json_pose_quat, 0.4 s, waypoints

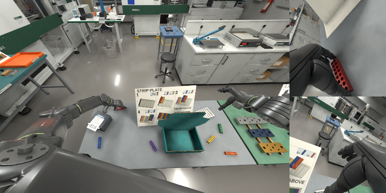R 497 -272 355, 29 22 -93, 96 -6 28, 81, tips 13 -10 103, 18 89 104, 3 90 105, -11 90 102, -24 88 86. L 522 333 9, 14 7 -99, -45 89 0, 61, tips 13 11 103, 13 -89 104, 5 -37 62, -8 -34 55, -18 -32 50. Base. Head 14 50. Camera 128 18 724, 62 15 -77, 23 -97 0
{"right": {"position": [0.497, -0.272, 0.355], "rotation": [0.024, 0.704, 0.686, 0.184], "gripper": 0.081, "thumb": [0.013, -0.010, 0.103], "index": [0.018, 0.089, 0.104], "middle": [0.003, 0.090, 0.105], "ring": [-0.011, 0.090, 0.102], "little": [-0.024, 0.088, 0.086]}, "left": {"position": [0.522, 0.333, 0.009], "rotation": [0.077, -0.232, 0.970, 0.017], "gripper": 0.061, "thumb": [0.013, 0.011, 0.103], "index": [0.013, -0.089, 0.104], "middle": [0.005, -0.037, 0.062], "ring": [-0.008, -0.034, 0.055], "little": [-0.018, -0.032, 0.050]}, "base": [0.000, 0.000, 0.000], "head": [0.237, 0.874]}

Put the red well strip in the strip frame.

{"right": {"position": [0.498, -0.272, 0.354]}, "left": {"position": [0.523, 0.336, 0.015], "rotation": [0.076, -0.236, 0.969, 0.022], "gripper": 0.060, "thumb": [0.013, 0.010, 0.103], "index": [0.014, -0.089, 0.104], "ring": [-0.009, -0.034, 0.056]}}
